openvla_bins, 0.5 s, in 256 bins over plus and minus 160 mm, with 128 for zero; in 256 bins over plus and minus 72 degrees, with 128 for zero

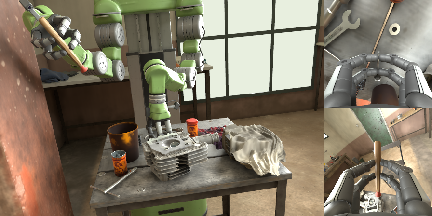R -227 -147 553, 54 44 -72, -75 64 -17, 7, tips 18 -12 146, 18 11 146, -18 11 145, -18 -12 145. L -10 122 913, 4 96 27, 45 22 -86, 0, tips 18 8 130, 18 -7 130, -18 -7 130, -18 7 130. Base. Camera 398, -9 -95 -29

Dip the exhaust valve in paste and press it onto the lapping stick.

128 128 128 128 128 128 0 128 128 128 128 128 128 128 128 128 128 128 128 126 106 121 128 128 128 0 128 126 127 128 132 126 128 131 126 128 124 126 128 128 128
